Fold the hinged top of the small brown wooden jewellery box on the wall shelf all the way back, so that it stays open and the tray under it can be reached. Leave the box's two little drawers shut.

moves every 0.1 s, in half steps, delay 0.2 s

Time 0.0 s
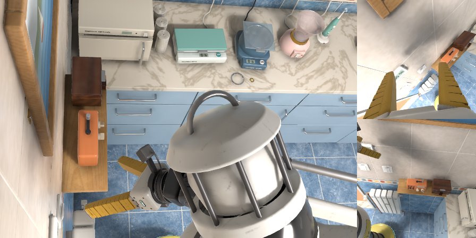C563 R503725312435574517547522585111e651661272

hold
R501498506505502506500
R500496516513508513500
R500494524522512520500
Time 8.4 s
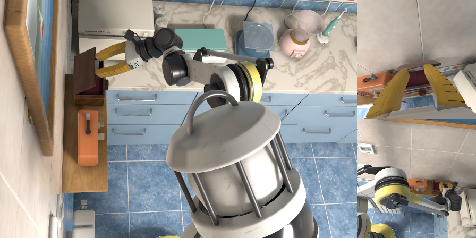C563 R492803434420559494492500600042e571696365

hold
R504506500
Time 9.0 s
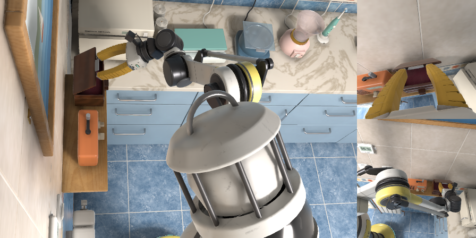C563 R493805434420559494492500600055e571697365

R488512499
R476498498
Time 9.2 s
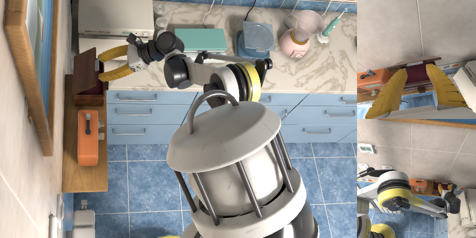C563 R494807434419559494492500600055e571699366

R468482497
R459470496
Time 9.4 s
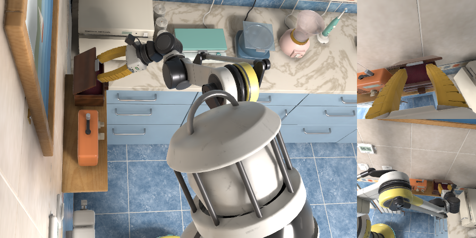C563 R492808434419559494492500600055e570700367

R451468495
R445474494
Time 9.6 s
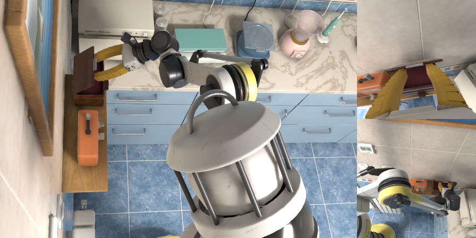C563 R488806434420559494492500600055e569699366

R443482494500500502500
R445490496
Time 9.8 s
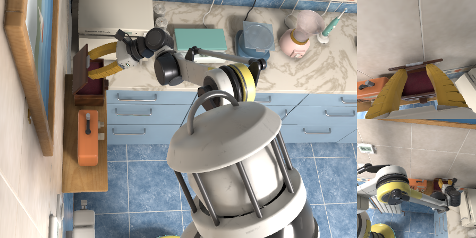C563 R483803433420559493492500600055e567698364

R445496496
R453500497
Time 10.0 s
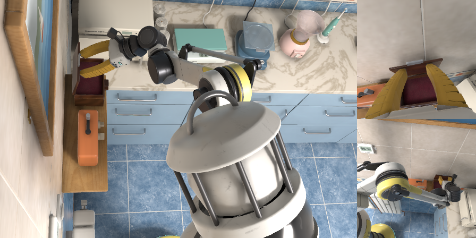C563 R477801432420559493492500600055e564697363

R466504498
R480504498
